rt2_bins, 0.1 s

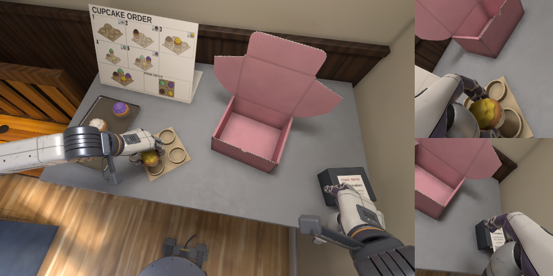R 528 -211 237, 0 0 -100, 100 0 0, 96, tips 15 -12 123, 23 106 124, 6 106 125, -10 40 66, -21 39 60. L 473 266 101, 0 0 -100, -91 42 0, 43, tips 15 -18 124, 24 -76 125, 6 -76 125, -10 -42 56, -22 -42 51. Base. Camera 354 -12 710, 39 22 -89, 49 -87 0

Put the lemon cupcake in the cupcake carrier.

0 128 128 128 128 128 128 0 128 128 128 128 128 128 128 128 128 128 128 128 128 128 128 128 128 116 128 128 128 179 128 128 128 128 128 128 128 128 128 128 128 128 128 128 128 128 128 128
